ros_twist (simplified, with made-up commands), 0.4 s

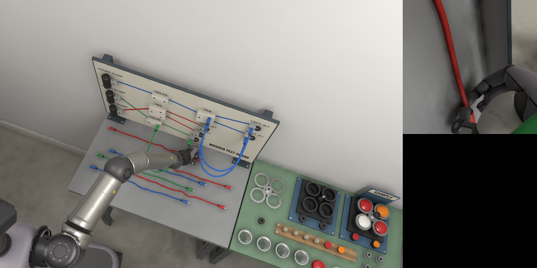R 567 -505 1, -6 -50 -86, 99 -13 0, 0, tips 15 29 91, 15 48 92, 5 36 62, -8 34 55. Base. Camera -23 -455 1443, 45 -3 -89, 15 -98 11

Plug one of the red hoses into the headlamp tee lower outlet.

twist: {linear: {x: 0.000, y: 0.000, z: 0.000}, angular: {x: 0.00, y: 0.00, z: 0.00}}
gripper: {position: 0.000}
thumb: {thumb_x: 0.000, thumb_y: 0.017, thumb_z: -0.008}
index: {index_x: 0.002, index_y: -0.017, index_z: -0.011}
middle: {middle_x: 0.000, middle_y: 0.000, middle_z: -0.005}
ring: {ring_x: 0.000, ring_y: -0.001, ring_z: -0.004}
cmd_vel: {linear: {x: 0.000, y: 0.000}, angular: {z: 0.000}}
